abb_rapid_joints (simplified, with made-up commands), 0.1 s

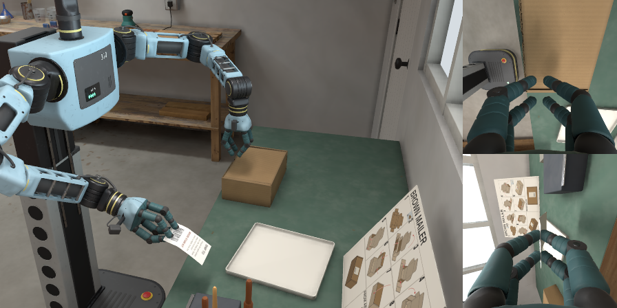R joints 63 79 -117 131 -39 -60 -62, 452 -281 929, 93 2 -36, -36 0 -93, 0, tips 19 -5 131, 19 6 131, -19 7 130, -19 -4 131. L joints 81 46 -95 96 83 -80 -130, 489 198 929, 0 0 -100, 100 -2 0, 9, tips 19 12 131, 19 -13 131, -19 -13 131, -19 13 131. Torso joints 754. Base. Camera 853 -1120 1619, -25 85 -46, 96 28 1
T_ROB_R: MoveAbsJ [62.8,78.8,-117.4,130.6,-39.2,-59.6,-62.3], v10, fine, tool0;
T_ROB_R: g_MoveTo 0.0;
T_ROB_R: Set_thumb [18.7,-4.7,130.5];
T_ROB_R: Set_index [18.6,6.2,131.1];
T_ROB_R: Set_middle [-18.6,6.8,130.3];
T_ROB_R: Set_ring [-18.6,-4.3,130.6];
T_ROB_L: MoveAbsJ [81.5,46.0,-95.0,96.2,82.6,-79.6,-130.0], v10, fine, tool0;
T_ROB_L: g_MoveTo 8.8;
T_ROB_L: Set_thumb [18.5,12.4,131.3];
T_ROB_L: Set_index [18.6,-12.6,131.2];
T_ROB_L: Set_middle [-18.6,-12.8,131.3];
T_ROB_L: Set_ring [-18.6,12.5,131.2];
Set_torso [754.1];
Set_base [0.0,0.0,0.0];

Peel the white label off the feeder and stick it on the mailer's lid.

T_ROB_R: MoveAbsJ [62.9,63.4,-116.5,132.6,-29.5,-74.7,-68.7], v800, fine, tool0;
T_ROB_R: Set_thumb [18.8,7.4,124.1];
T_ROB_R: Set_index [18.6,-13.6,120.4];
T_ROB_R: Set_middle [-18.6,-10.5,120.9];
T_ROB_R: Set_ring [-18.6,14.2,120.1];
T_ROB_L: MoveAbsJ [81.4,46.0,-95.0,96.2,82.6,-79.5,-130.1], v10, fine, tool0;
T_ROB_L: g_MoveTo 9.3;
T_ROB_L: Set_thumb [18.5,12.3,131.3];
T_ROB_L: Set_index [18.6,-13.3,131.1];
T_ROB_L: Set_middle [-18.6,-12.7,131.5];
T_ROB_L: Set_ring [-18.6,12.9,131.3];
Set_base [0.0,-0.1,0.0];
